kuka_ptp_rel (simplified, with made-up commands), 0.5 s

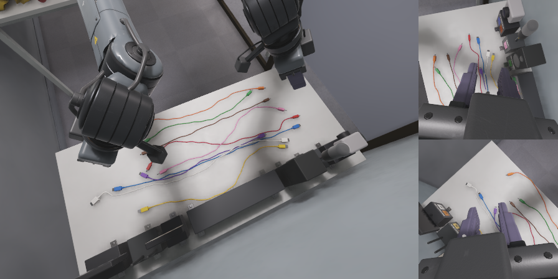R joints 58 20 -36 38 32 -111 88, 615 -477 414, -31 -49 -82, -85 53 0, 32. L joints 59 -19 -57 35 30 -102 80, 639 0 414, 23 53 -82, 92 -40 0, 34. Torso joints 707. Base. Camera 821 -324 794, -30 16 -94, 42 91 2

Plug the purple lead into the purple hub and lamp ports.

R: PTP_REL {A1 -0.05, A2 -0.25, A3 -0.06, A4 -0.54, A5 0.66, A6 0.41, A7 -0.47}
L: PTP_REL {A1 -0.10, A2 -0.24, A3 0.12, A4 -0.66, A5 0.32, A6 0.56, A7 -0.24}
SET_torso({t1 -45.2})
